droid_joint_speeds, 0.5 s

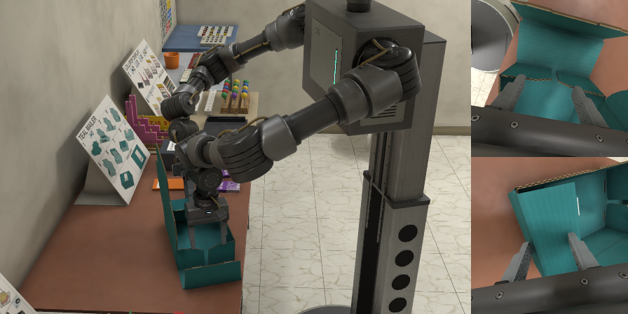R joints 57 33 -83 90 -56 -10 134, 490 -127 86, 2 45 -89, -3 89 45, 57. L joints 71 12 -103 84 -72 -17 74, 475 95 83, -1 0 -100, 100 3 -1, 73. Torso joints 868. Camera 680 1389 1006, -19 -87 -45, -98 22 -1

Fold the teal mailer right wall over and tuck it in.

[-0.03, -0.17, -0.19, 0.15, 0.00, -0.90, 0.22, 0.61, 0.00, 0.00, 0.00, 0.00, 0.00, 0.00, 0.00, 0.32, 0.000]
